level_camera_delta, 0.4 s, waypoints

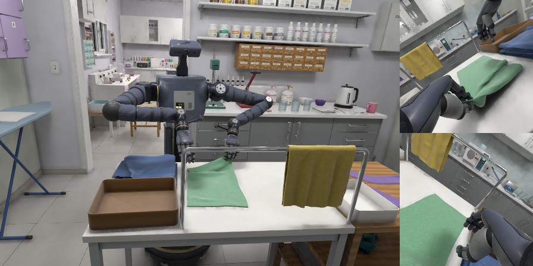R -24 478 1085, 16 98 -11, 18 -14 -97, 45, tips 15 17 124, 21 76 125, 4 77 125, -13 77 122, -28 79 109. L 170 551 1278, -16 94 -31, 2 32 95, 1, tips 17 -37 125, 23 -53 127, 4 -53 125, -12 -46 120, -28 -49 109. Base. Camera 614, 1 31 95, 100 -4 0

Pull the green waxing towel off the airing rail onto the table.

R500500500t500500500i500500500m500500500r500499500l500500500 L515513518503500500499t502468485i496520491m501508496r501501499l500500500
